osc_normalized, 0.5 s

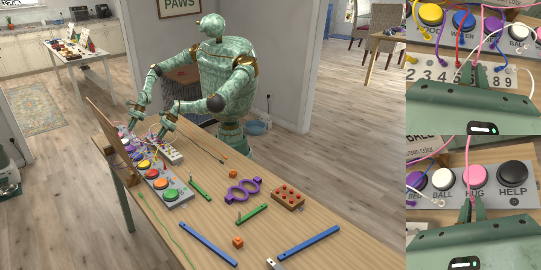R 635 -202 56, 69 13 -71, 18 -98 -1, 11. L 558 47 69, 69 -6 -72, -9 -100 -1, 11. Base. Camera 1063 1287 836, -47 -73 -50, -82 57 -6

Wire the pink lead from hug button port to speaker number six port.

[0.001, 0.002, -0.100, 0.000, 0.000, 0.000, 0.99, 0.000, -0.007, -0.106, 0.000, 0.000, 0.000, 1.00, 0.000, 0.000, 0.000]
